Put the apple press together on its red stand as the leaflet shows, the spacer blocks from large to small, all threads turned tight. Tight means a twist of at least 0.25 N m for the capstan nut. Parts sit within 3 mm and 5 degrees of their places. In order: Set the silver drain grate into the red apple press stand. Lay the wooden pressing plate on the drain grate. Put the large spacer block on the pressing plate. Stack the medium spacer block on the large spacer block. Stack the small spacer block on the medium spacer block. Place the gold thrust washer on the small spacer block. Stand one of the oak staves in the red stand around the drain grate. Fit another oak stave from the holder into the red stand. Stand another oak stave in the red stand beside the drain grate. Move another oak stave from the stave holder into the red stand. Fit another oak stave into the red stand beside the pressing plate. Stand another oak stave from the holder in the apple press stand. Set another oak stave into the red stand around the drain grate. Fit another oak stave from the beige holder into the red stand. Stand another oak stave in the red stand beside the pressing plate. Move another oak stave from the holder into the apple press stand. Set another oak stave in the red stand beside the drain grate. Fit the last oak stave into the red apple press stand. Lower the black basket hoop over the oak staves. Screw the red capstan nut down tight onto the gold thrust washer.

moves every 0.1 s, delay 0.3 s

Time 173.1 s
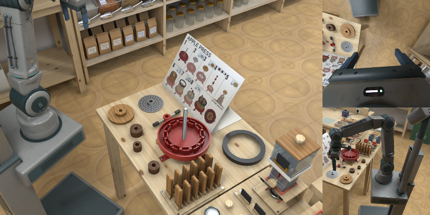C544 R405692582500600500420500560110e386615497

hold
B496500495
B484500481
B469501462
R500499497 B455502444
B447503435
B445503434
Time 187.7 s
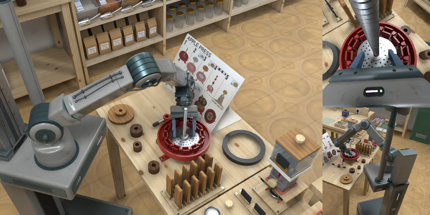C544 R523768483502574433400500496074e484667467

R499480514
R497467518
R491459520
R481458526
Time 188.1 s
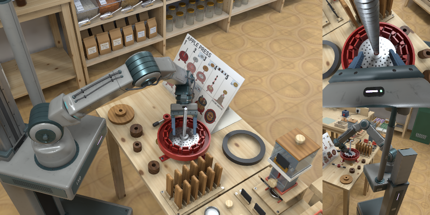C544 R523764487502574433400500496076e483665469

R470466531
R461479535e486486514
R455491536500500500500e489493517
R452501535
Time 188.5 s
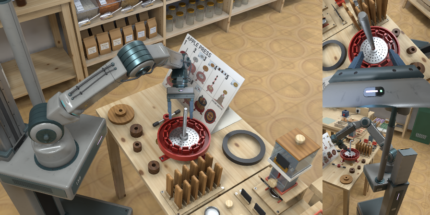C544 R516748497503574433400500496076e476656473

R451508534
R451513533
R452516532
R452518531e494512527
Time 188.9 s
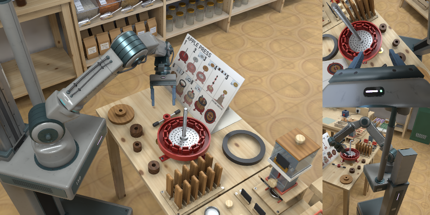C544 R496747511503574433400500496076e472654481

R452520531e494515528
R453521530e492517530
R454523530e490519532
R455525530e489522533
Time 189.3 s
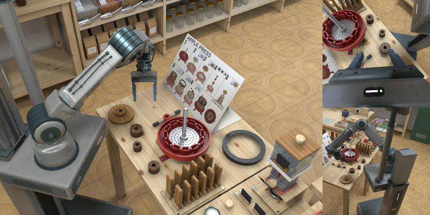C544 R478753523503574433400500496076e469657490

R458527527e489524532
R465528522
R476527516
R487524509
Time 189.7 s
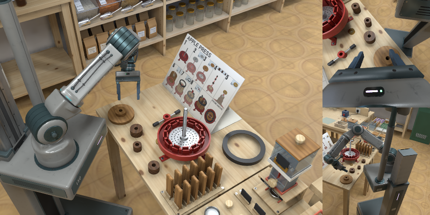C544 R457765536503574433400500496076e464668506

R495518504
R499509501
R500502500
hold
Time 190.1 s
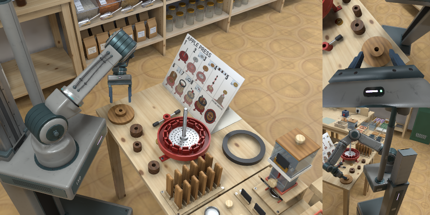C544 R450775541503574433400500496076e461675513

hold
R501505494
R501511489
R501514486
R501513487
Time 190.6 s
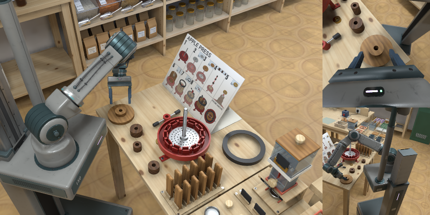C544 R450776540503574433400500496076e462676513

R500511490
R500508493
R500504496
hold
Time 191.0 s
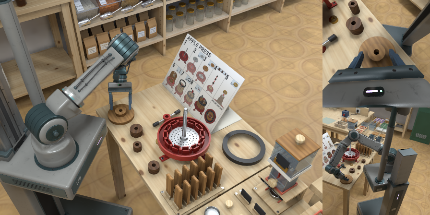C544 R450782535503574433400500496076e464677512

R500500499
hold
R500500500500500500460
R500500500500500500460
R500500500500500500460
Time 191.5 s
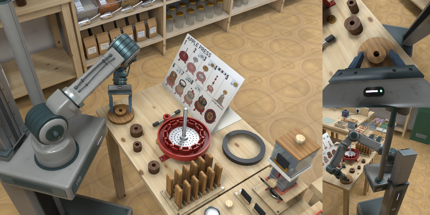C544 R450783534503574433400500496076e464678512

R500500500500500500490
R500498500500500500490
R500487500500500500490
R501474499500500500490e501484491
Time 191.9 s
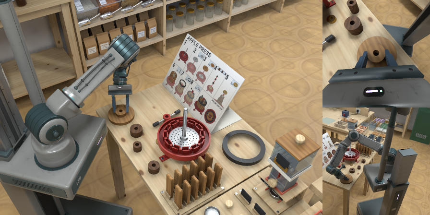C544 R450783534503574433400500496050e464678512

R504457496
R510446492
R517443487
R525446481
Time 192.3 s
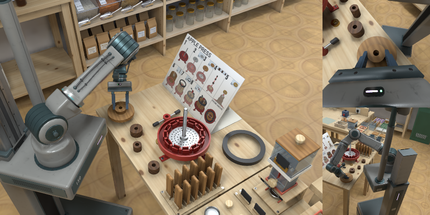C544 R451773534503574433400500496050e464671508

R532451476e502467464
R537455473
R540459471
R541461471
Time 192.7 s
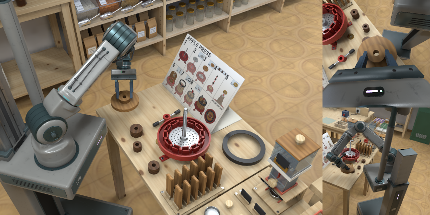C544 R459753528503575434400500496050e463658499

R542464470
R543466469
R544468468e499487470
R545469467
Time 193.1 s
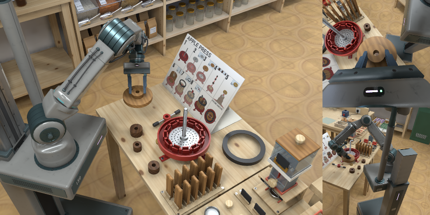C544 R476736516502575433400500496050e463646484

R546470467
R546472466
R547475466
R547480466
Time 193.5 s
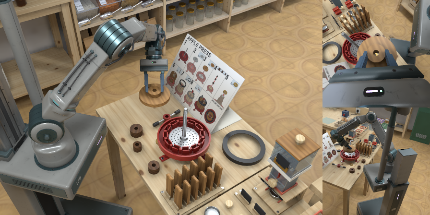C544 R495723503502575433400500496050e463640471

R543491469
R536502474e513510487
R524512483
R512516492
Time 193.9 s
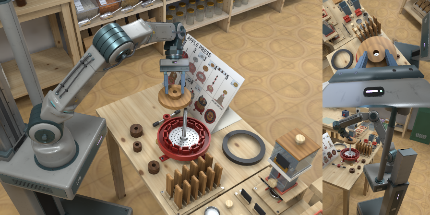C544 R516714488502575433400500496050e464639462

R502511498
hold
R499500500
hold
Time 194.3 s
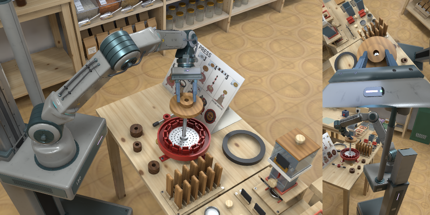C544 R523719483502574433400500496050e469643460

R500501501
R500503502
R500506503
R500508502
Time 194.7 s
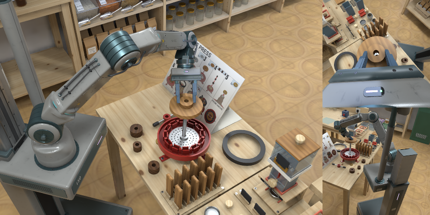C544 R523719483503574433400500496050e469643460

R500509500
R499511499
R499513500
R500518501
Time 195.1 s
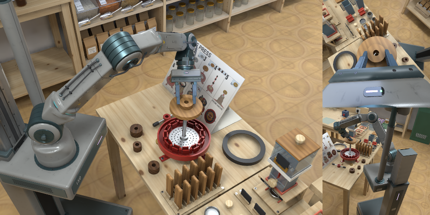C544 R523722484503574433400500496050e470644460

R500524500
R500531499
R500535500
R500538500
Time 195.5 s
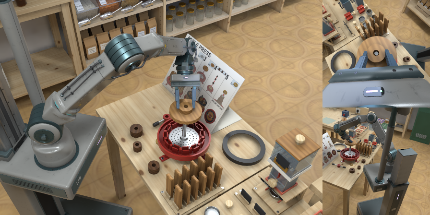C544 R523729484503574433400500496050e471646461

R500539500e515521503
R500538500e515521502
R500535500
R500529500
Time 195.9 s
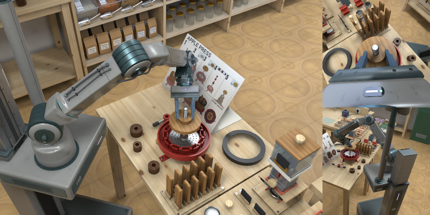C544 R523744484503574433400500496050e476652463

R500522500
R500515500
R500509500
R500504500
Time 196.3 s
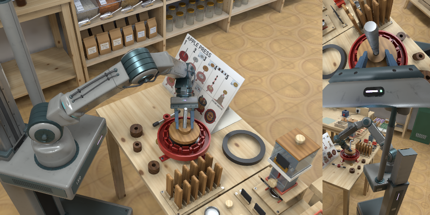C544 R523758484503574433400500496050e482660464

R500501500
hold
hold
R500501500500500500530
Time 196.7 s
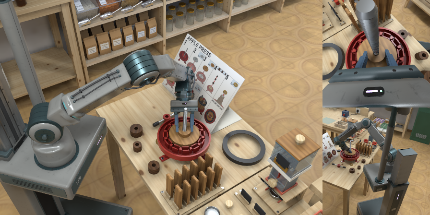C544 R523761484503574433400500496050e483663465

hold
hold
hold
R500495504
R499488510
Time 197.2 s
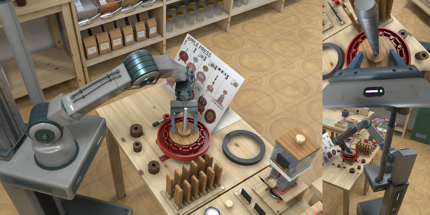C544 R523761484503574433400500496080e483663465

R495481519
R488478526501500500500
R476483529502502500500
R462494528504505500500e492491507
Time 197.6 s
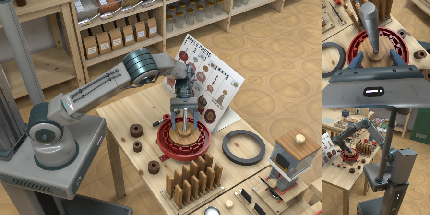C544 R523758487503574433400500496080e482662466

R452505524505507500500e494493504
R449512521506508500500
R447516519507509500500
R448519518508509500500
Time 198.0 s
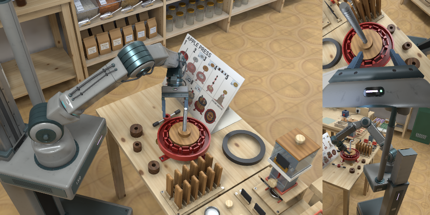C544 R508754499499578437400500502080e478658471

R449522516507509500500
R450525515507509499500e500503506
R457527514506507499500
R468528511504505500500
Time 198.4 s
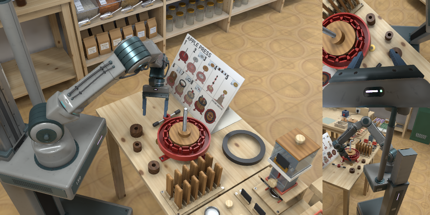C544 R486761507492583445401500514080e476655473

R480527507
R490524504
R497516501
hold
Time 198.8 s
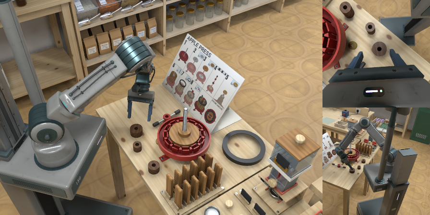C544 R472772511489586451402500522080e476658476

hold
hold
R500500500
R500501499
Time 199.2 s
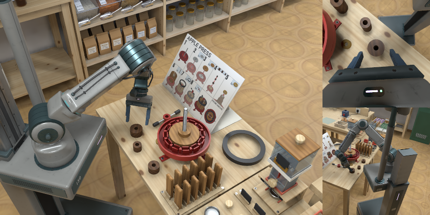C544 R471777511489586451402500522080e478662479

R499506496
R498512493
R498516491
R498516491
R498513492
R498509494
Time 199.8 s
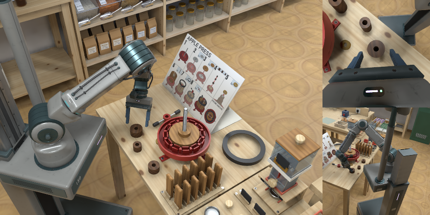C544 R471780510489587451402500522080e479663479

R499505497
hold
hold
hold
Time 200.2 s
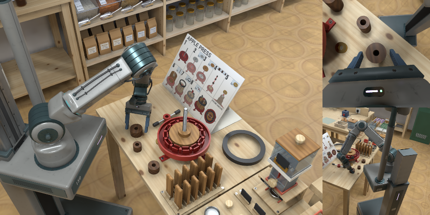C544 R470785507489586451402500522080e480666480

R500499500500500500460
R500500500500500500460
R500500500500500500460
R500500500500500500490
R500493500500500499490
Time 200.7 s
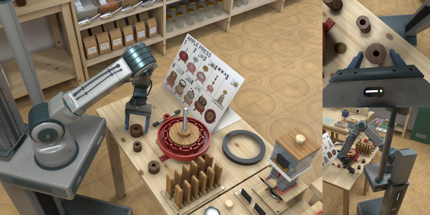C544 R470786507489587451402500522057e480666480

R501481500500500499490e497488491
R504466498e493478484
R510452494
R518444491
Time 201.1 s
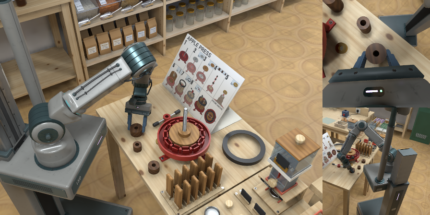C544 R470782507490587451402501522056e479664478

R526444488
R533447485500500501500
R536449484
R538451483e489483476
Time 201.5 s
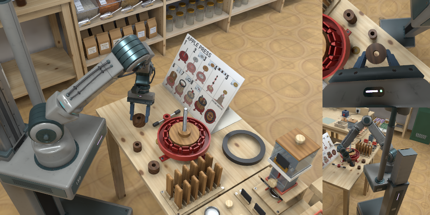C544 R477761503490587451402501522056e473650468

R539453483e491487479
R541454482e492489483
R541454481e493491486
R542456481e496495489
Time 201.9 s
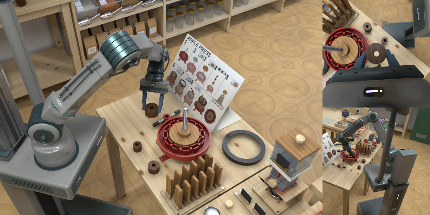C544 R493740497489587452402500522056e468642458

R544459480e500500491
R542469481
R537483483
R527500488
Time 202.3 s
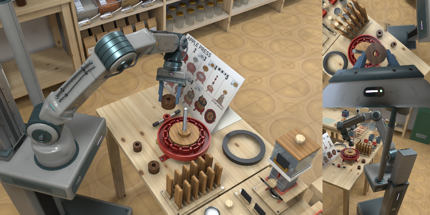C544 R511722489489587452402500522056e466639453

R515513493
R505515498
hold
hold
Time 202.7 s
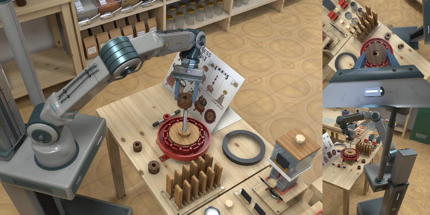C544 R522719484489587451402500522056e469642452

R500500500
hold
R500502500
R499505500
R499508499
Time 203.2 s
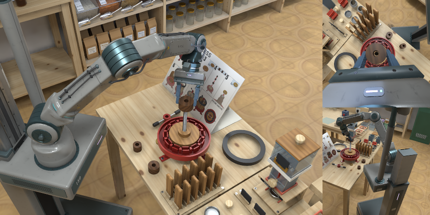C544 R523722484489587451402500522056e471644452

R500509499
R500510500
R500512500
R500516500
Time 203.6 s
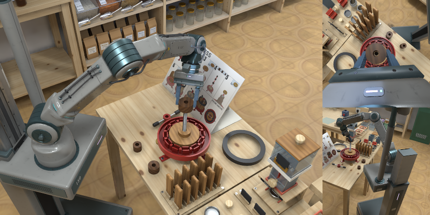C544 R523724484489587451402500522056e472645452

R500521500
R500526500e510512499
R500532500
R500536500
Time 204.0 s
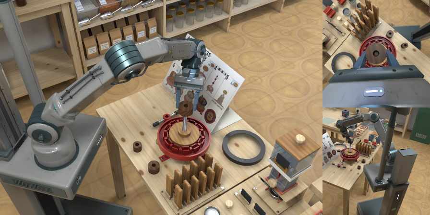C544 R523729484489587451402500522056e473646452

R500537500
R500532500
R500525500
R500518500
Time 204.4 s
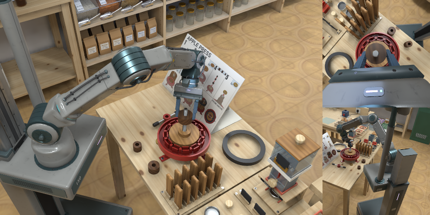C544 R523742484489587451402500522056e477652453

R500512500
R500508500
hold
hold
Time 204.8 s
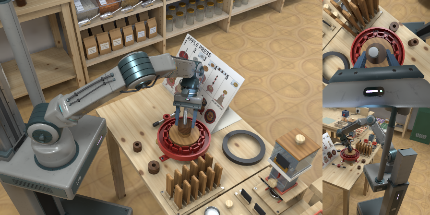C544 R523753484489587451402500522056e481657454

R500500500500500500514
hold
hold
hold
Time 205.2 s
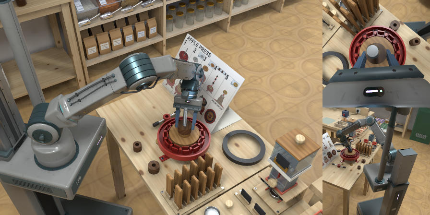C544 R523755484489587451402500522056e482658455

R500498500
R501490505
R502480509e497495501
R502468508501500499500
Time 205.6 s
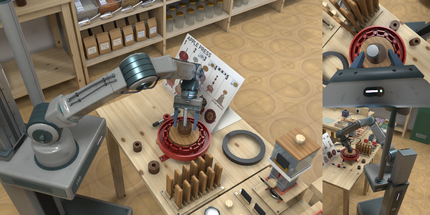C544 R523755484489587451402500522070e482658455

R502461501502500499500
R496464486504500499500
R488475471507500499500
R477490458510500498500
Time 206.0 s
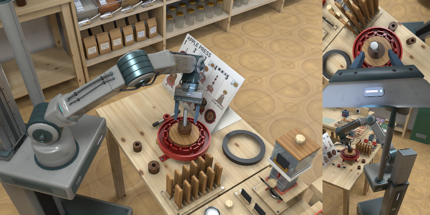C544 R524743487490587452402500522070e478653454

R468503454513500497500e462467450
R462514458515500497500
R461522463516501497500
R461530470515501496500
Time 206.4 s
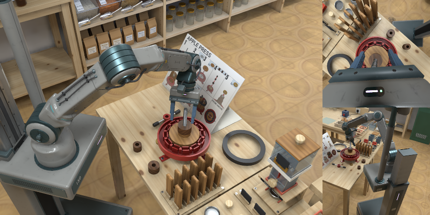C544 R515738472493593465402500521070e466639438

R462537477515500496500
R468545485514500497500
R475550492512500498500e508513478
R483548498509500499500
